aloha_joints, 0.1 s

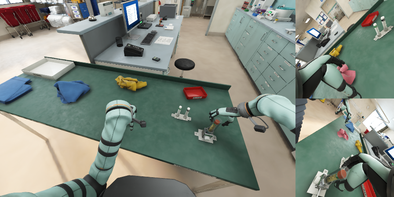R joints 23 76 -26 108 115 -67 -18, 414 -318 166, -1 -1 -100, 50 86 -1, 39, tips 12 13 104, 18 64 105, 3 65 105. L joints 17 -4 -21 130 40 -141 72, 392 99 180, 0 0 -100, -100 0 0, 81, tips 13 10 103, 18 -89 104, 3 -89 105. Torso joints 330. Base. Camera 98 3 641, 69 5 -72, 7 -100 -1
[0.297, -0.066, -0.363, 2.265, 0.695, -2.456, 1.255, 1.00, 0.013, 0.010, 0.103, 0.018, -0.089, 0.104, 0.003, -0.089, 0.105, 0.396, 1.333, -0.457, 1.884, 2.015, -1.161, -0.317, 0.48, 0.012, 0.013, 0.104, 0.018, 0.064, 0.105, 0.003, 0.065, 0.105, 0.330, 0.000, 0.000, 0.000]

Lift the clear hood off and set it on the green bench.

[0.298, -0.064, -0.364, 2.264, 0.694, -2.454, 1.255, 1.00, 0.013, 0.010, 0.103, 0.018, -0.089, 0.104, 0.003, -0.089, 0.105, 0.319, 1.403, -0.457, 2.067, 1.531, -0.976, 0.377, 0.49, 0.012, 0.014, 0.104, 0.018, 0.065, 0.105, 0.004, 0.066, 0.105, 0.330, 0.000, 0.000, 0.000]
